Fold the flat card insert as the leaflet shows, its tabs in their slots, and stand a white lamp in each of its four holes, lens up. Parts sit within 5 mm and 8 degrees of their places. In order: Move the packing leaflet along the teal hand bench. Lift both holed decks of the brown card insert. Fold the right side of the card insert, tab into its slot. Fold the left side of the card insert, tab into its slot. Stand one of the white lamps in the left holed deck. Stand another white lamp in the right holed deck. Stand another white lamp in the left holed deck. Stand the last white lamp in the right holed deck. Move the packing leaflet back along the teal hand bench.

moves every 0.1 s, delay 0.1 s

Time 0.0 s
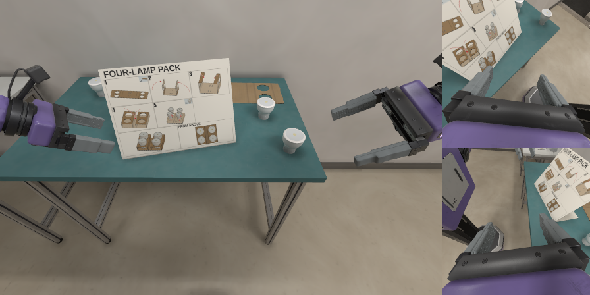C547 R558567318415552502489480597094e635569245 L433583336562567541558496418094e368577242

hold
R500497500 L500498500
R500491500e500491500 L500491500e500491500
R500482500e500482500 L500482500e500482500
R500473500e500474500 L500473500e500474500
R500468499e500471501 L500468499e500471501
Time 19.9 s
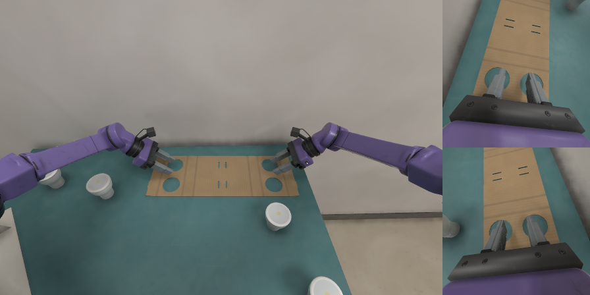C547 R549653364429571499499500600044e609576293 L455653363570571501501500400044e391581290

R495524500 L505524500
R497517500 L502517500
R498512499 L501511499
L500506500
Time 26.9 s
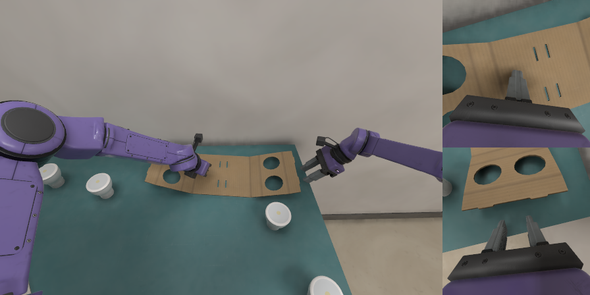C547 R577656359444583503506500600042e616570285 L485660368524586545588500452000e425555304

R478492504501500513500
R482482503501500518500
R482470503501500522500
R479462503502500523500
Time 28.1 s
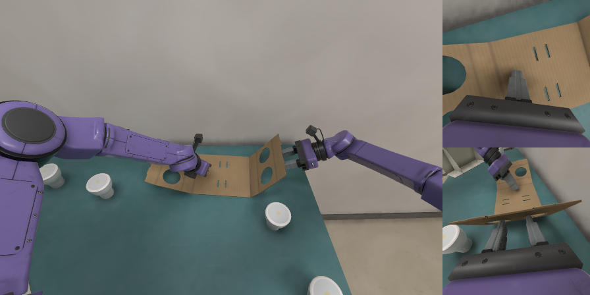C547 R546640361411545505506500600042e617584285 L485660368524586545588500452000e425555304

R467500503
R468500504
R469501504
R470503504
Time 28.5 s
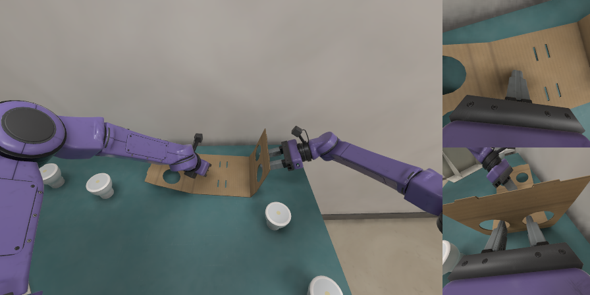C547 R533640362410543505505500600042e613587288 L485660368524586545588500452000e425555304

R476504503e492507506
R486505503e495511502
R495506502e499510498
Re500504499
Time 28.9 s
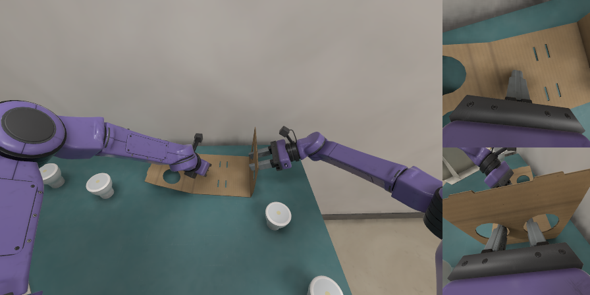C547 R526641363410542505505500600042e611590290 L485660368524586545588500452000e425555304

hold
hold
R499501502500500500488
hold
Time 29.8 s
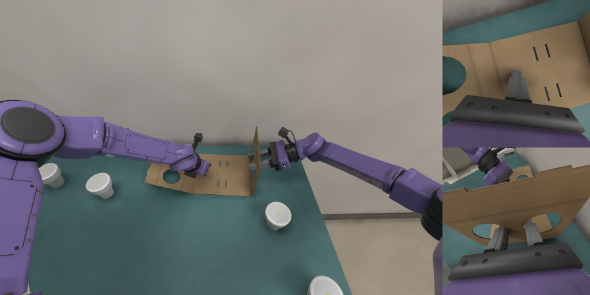C547 R526642363410543505506500600036e610590290 L485659368524586545588500452000e425555304

R492504502498500479500
R492505502498500478500
R493506502498500478500
R494508502498500478500
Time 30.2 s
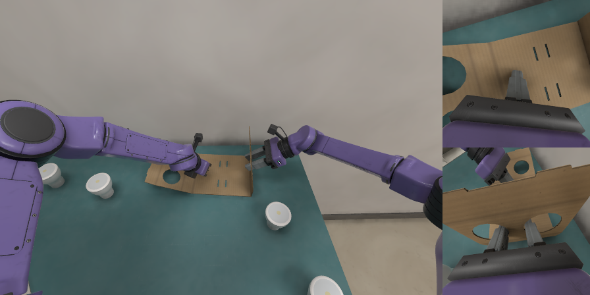C547 R523643363421561505506500600036e608582293 L485659368524586545588500452000e425555304

R495510502498500479500
R496513502498500483500
R499517501499500489500
R502520501499500496500
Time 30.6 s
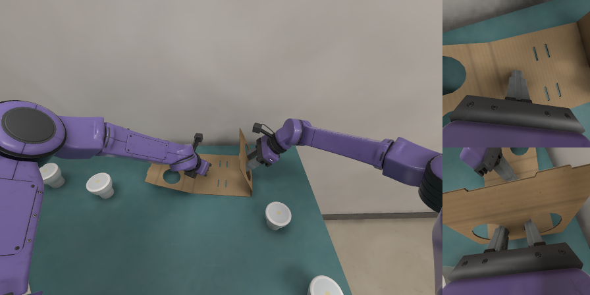C547 R521645364438579504507500600036e601573299 L485660368524586545588500452000e425555305

R506523501500500503500
R507524501
R505517501499500502500
R502508501499500499490
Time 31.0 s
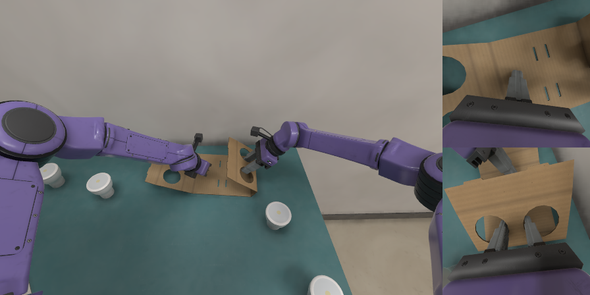C547 R522650363438578504507500600035e601576298 L485659368524586545588500452000e425555305

R500505502499500498500
R499504502
R499503502
hold
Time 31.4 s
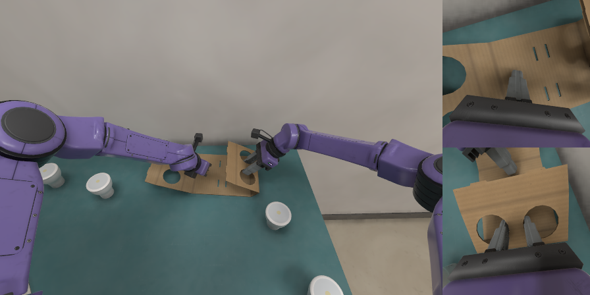C547 R523651363439579504506500600034e601576298 L485659368524586545588500452000e425555305

hold
R499500501500500504500 L501490498499498500500
R499498501500500507500 L503473496499495499500
R500498501500500507500 L507459488501489497500
R500499499500500505500 L509457478502484496500
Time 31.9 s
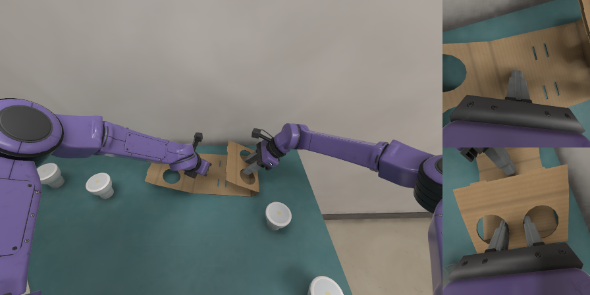C547 R523651363436577504506500600034e603577296 L485655366523586545589500455000e424550301

L511461471502480495500
L512464469502479494500
L513465469502478493500
L516465469503479494500
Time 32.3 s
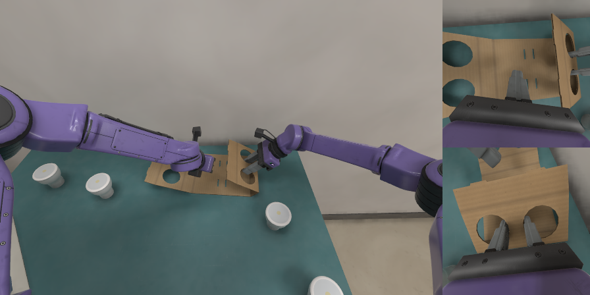C547 R523650363434575504506500600034e603578296 L489641357517584552597495476000e423541297

R500501500 L526469471502484496500
L535476475501490498500
L540491482
L536505490
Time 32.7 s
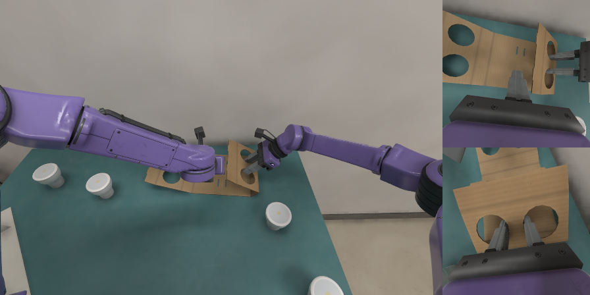C547 R523650363434575504506500600034e603578296 L498631348512582557599490494000e430535295

L520516495
L505521499e512509507
L495522500
L494522500
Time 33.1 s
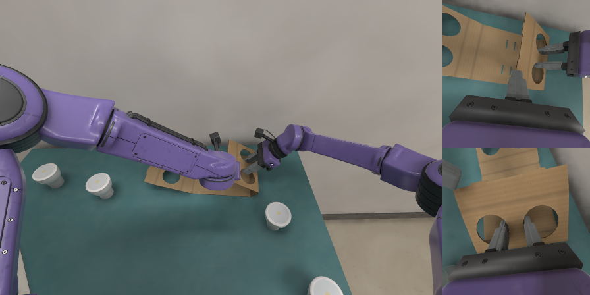C547 R523650363434575504506500600034e603578296 L505636346511582557599490494000e436538298

L498523500
L503524499
L509523498
R498499500499501501500 L513521497
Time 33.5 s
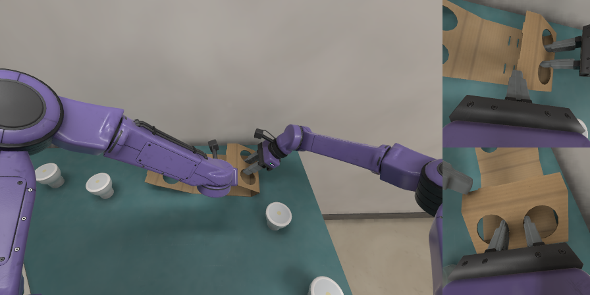C547 R523651363435576504506500600034e603578296 L504642346511582557599490494000e437541299

R496499500499501498500 L516517497
R494499500499501495500 L516514497
R489500501499502490500 L507511498
R487502501499502486500 L496510499
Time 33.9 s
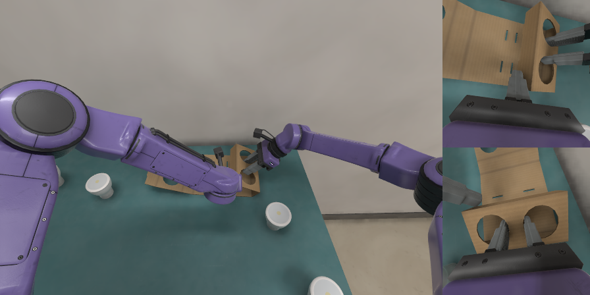C547 R523651363437577503504500600034e602577297 L507648346510582557599491495000e442546302

R485503501499502483500 L488510499
R486504501499501483500 L486511500
R488505502499502485500 L488512500500500499500
R492505502499502488500 L492511500
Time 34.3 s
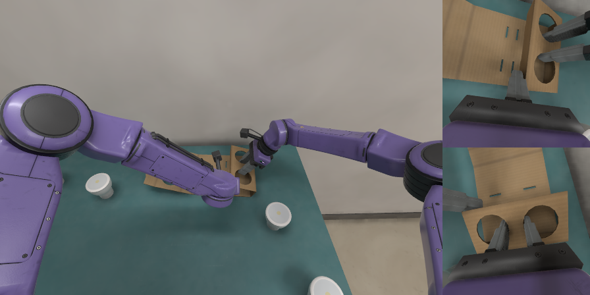C547 R518652363454589502505500600034e591569302 L505652346511582557599490495000e440548303

R495503501499502492500 L496508499
hold
hold
hold
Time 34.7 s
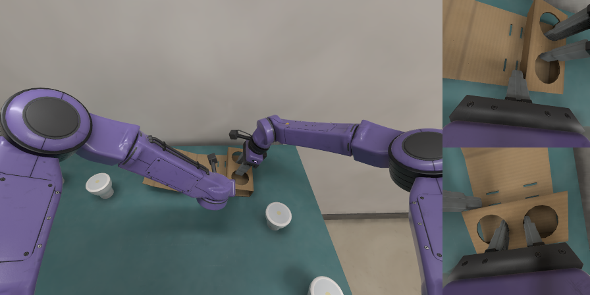C547 R517653363464593502505500600034e586567304 L502655346511581557599490495000e439549303

L501501499
L500502499
L496509500499500500500
L492516500499499500500e502507503
L493518500e502509504
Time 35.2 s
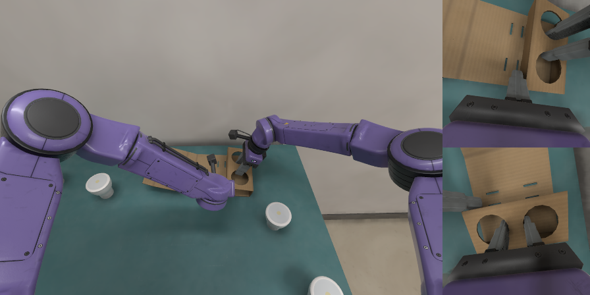C547 R517653363463593502506500600034e586567304 L501657346511582557599490495000e439551304

L496514500
L499508500
hold
R497501500
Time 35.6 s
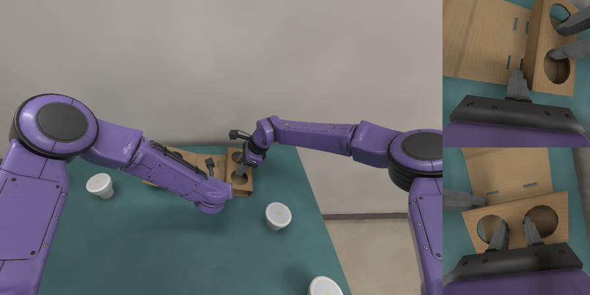C547 R517653363462593503506500600034e587567304 L500660346511581557599490496000e439552305

R495501500
R492501500
R492501500
R493502500
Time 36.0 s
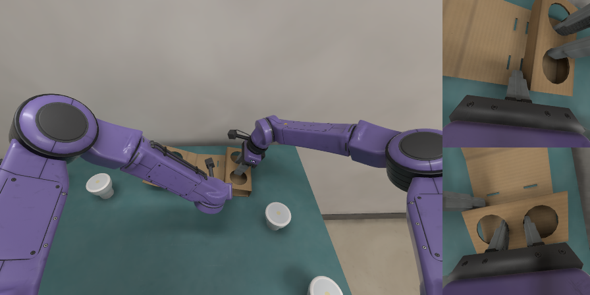C547 R515653364463593503506500600034e585568304 L500660346511581557599490496000e439552305

R495502500
R496502500
hold
hold
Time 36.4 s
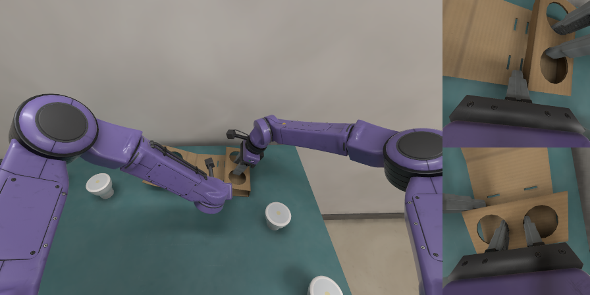C547 R515653364463593503506500600034e585568305 L500660346511581557599490496000e439552305

L499502500
R498503500 L499500500
L498499500
L497500501
L497502501
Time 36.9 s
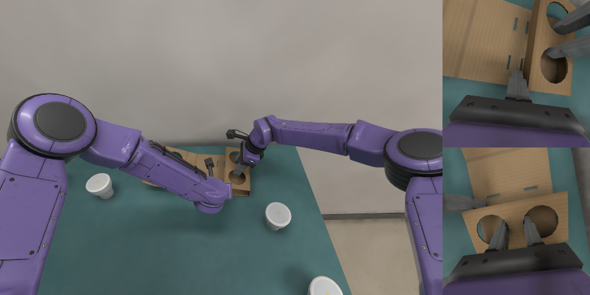C547 R515653363462593503506500600034e585567304 L500659346511582557599490496000e439552305

L499505500
L500506500
hold
R497505500499500497500
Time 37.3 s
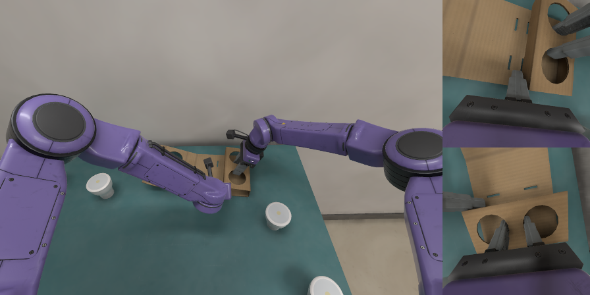C547 R515653364463593503506500600034e585568305 L500660346511581557599490496000e439552305

R496507500499500492500
R496508500499500490500
R496508500499501490500
R497508500499501492500
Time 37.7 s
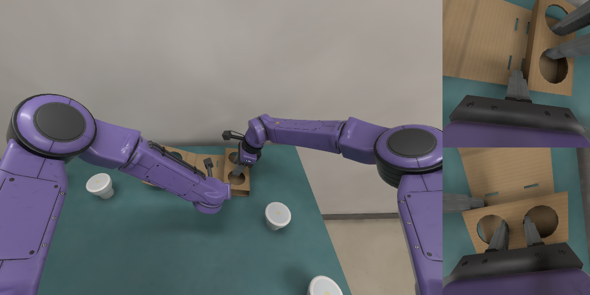C547 R514654364472596502506500600034e580566306 L499660346511581557599490496000e439552305

R498508500499501494500
R498508500499501496500
hold
hold
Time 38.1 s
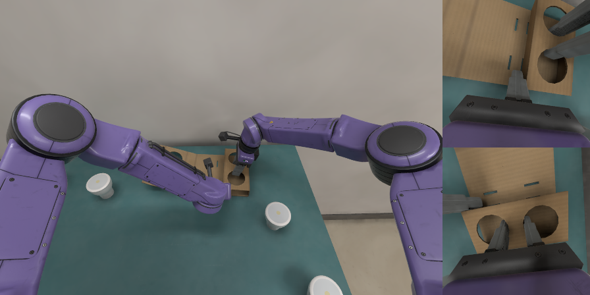C547 R514655364476597502506500600034e577565307 L499660346511581557599490496000e438552305

hold
R498504500500501502500 L500505500499500500500
R498501500500501505500e508500498
R498500500500501506500 L500502500
L500500500
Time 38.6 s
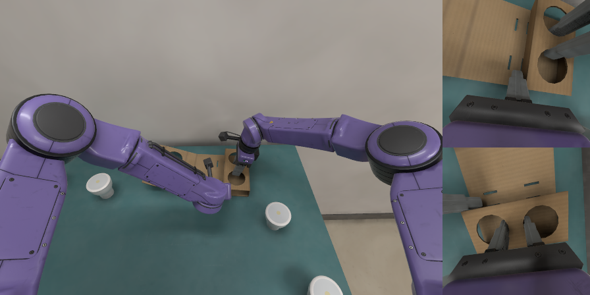C547 R515654364475597502506499600034e578565306 L499659346511581557599489496000e438552305

L499499501
L497500501
L497503501
L498505500
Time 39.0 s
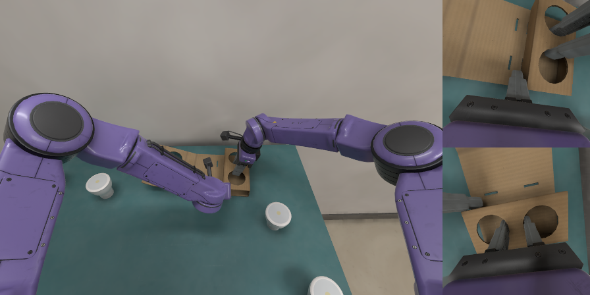C547 R514654363472596502506499600034e579565305 L499659346511582557599490496000e438552304

L500505500
hold
R498502500499500499500 L500505500
R497503500499500497500
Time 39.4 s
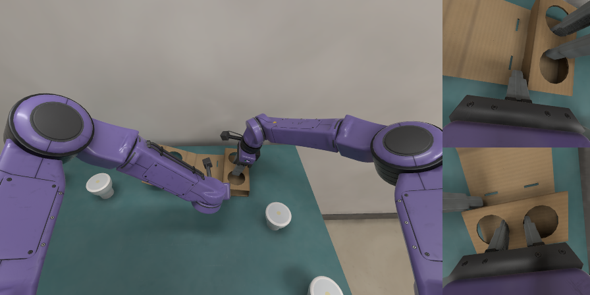C547 R514654364472596502506499600034e579565306 L499659346511581557599490496000e438552305

R497504500499501495500
R498505500499501494500
R498506500499501494500
R499506500499501494500
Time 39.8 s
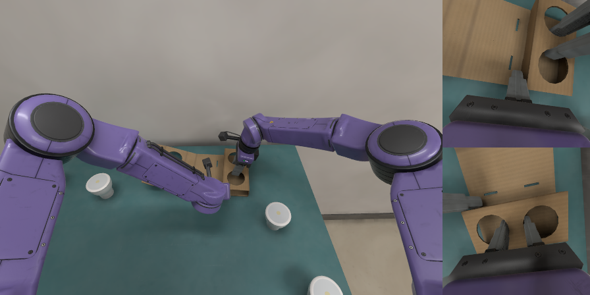C547 R514655364477597502506500600034e576564306 L499659346511581557599490496000e438552305

R499507500
hold
hold
R499503500500501502500
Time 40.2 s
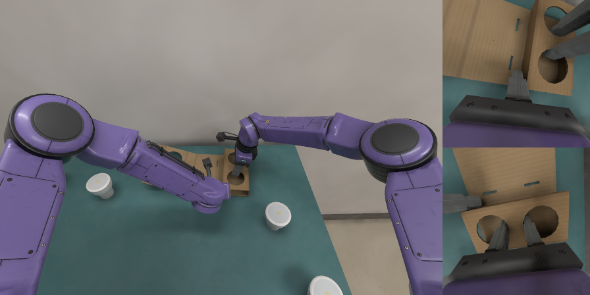C547 R514655364480598501506500600034e574564307 L499659346511581557599490496000e438552305

R499501500500501505500
R499500500500501506500 L500502500
L500500500
L501499500
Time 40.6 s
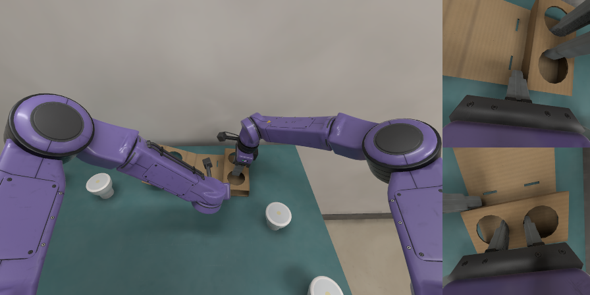C547 R514654364477597502506499600034e577564306 L499659346511581557599489496000e438552305

L501500500
L501502500
L501505500
hold
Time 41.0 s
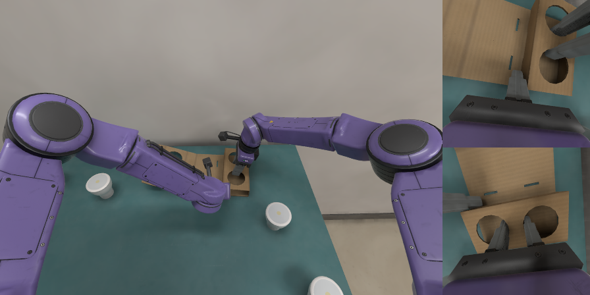C547 R514654363476597502506499600034e577564306 L499659346511582557599490496000e438552305

L501505500
R498502500499501500500
R498503500499501498500
R498504500499501496500
